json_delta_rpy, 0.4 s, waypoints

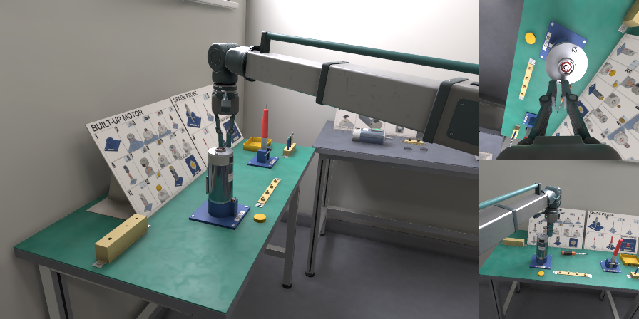R 810 -346 211, 0 0 -100, 89 45 0, 9. Base. Camera 452 498 500, 33 -88 -35, -93 -35 2

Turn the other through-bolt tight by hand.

{"arm": {"position": {"x": -9.6, "y": 1.4, "z": -0.1}, "rotation": {"roll": 0.0, "pitch": 0.0, "yaw": -64.3}, "grip": 0.08}}
